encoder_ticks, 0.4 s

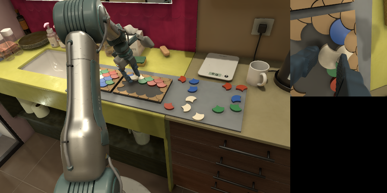R joints -23 42 85 -17 45 151, 665 213 881, 23 -13 -96, 86 -43 27, 37. Torso joints 109. Base. Camera -75 -242 1500, 65 37 -67, 40 -91 -12
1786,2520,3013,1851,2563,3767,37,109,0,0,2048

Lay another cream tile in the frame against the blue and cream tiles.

1774,2537,2992,1843,2581,3845,31,109,0,0,2048
